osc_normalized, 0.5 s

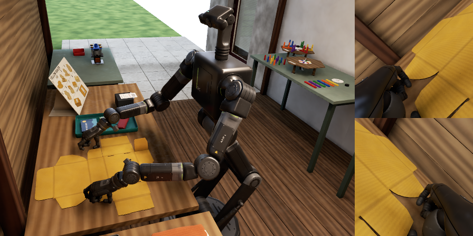R 618 -193 810, 24 6 -97, 93 25 25, 30, tips 10 15 107, 16 78 108, 6 44 75, -10 40 66, -21 39 59. L 620 192 812, 25 -6 -97, -93 26 -26, 30, tips 11 -16 107, 16 -78 108, 6 -43 74, -10 -40 66, -21 -39 60. Base. Camera 656 1136 1728, -33 -81 -48, -94 35 5

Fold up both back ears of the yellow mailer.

[-0.011, 0.143, 0.224, 0.000, 0.000, 0.000, 0.38, 0.033, 0.004, -0.003, 0.000, 0.000, 0.000, 0.000, 0.000, 0.000, 0.000, 0.000, 0.000, 0.000, 0.000, 0.000, -0.013, -0.146, 0.225, 0.000, 0.000, 0.000, 0.39, 0.038, -0.004, 0.000, 0.000, 0.000, 0.000, 0.000, 0.000, 0.000, 0.000, 0.000, 0.000, 0.000, 0.000, 0.000, 0.000, 0.000, 0.000]
